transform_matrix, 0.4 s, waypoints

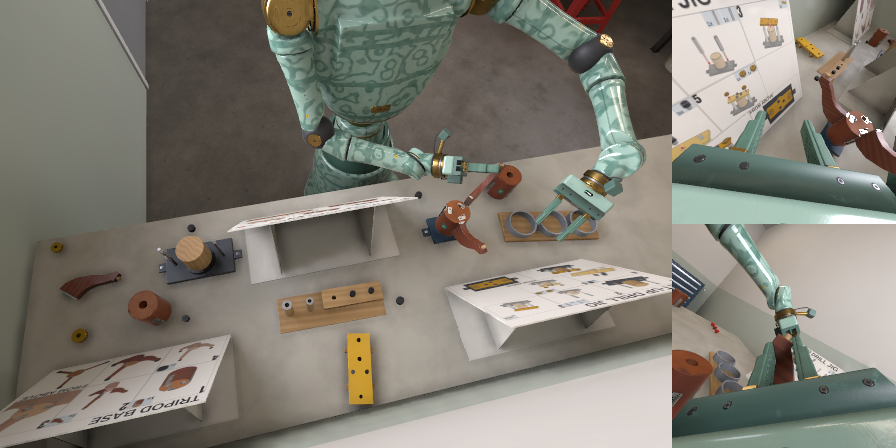R 444 215 197, 51 77 39, 31 -59 75, 25. L 629 282 194, 42 -70 -58, -86 -51 0, 50. Base. Camera 852 -331 966, -40 13 -91, 23 97 4
right matrix: -0.803 0.315 0.505 0.444 0.254 -0.586 0.769 0.215 0.538 0.747 0.391 0.197; gripper: 0.025
left matrix: 0.295 -0.860 0.417 0.629 -0.499 -0.511 -0.700 0.282 0.815 -0.001 -0.580 0.194; gripper: 0.050
base: 0.000 0.000 0.000

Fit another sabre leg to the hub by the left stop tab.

right matrix: -0.804 0.315 0.505 0.444 0.255 -0.585 0.770 0.215 0.537 0.748 0.390 0.167; gripper: 0.015
left matrix: 0.296 -0.860 0.417 0.629 -0.499 -0.511 -0.700 0.282 0.814 -0.001 -0.580 0.194
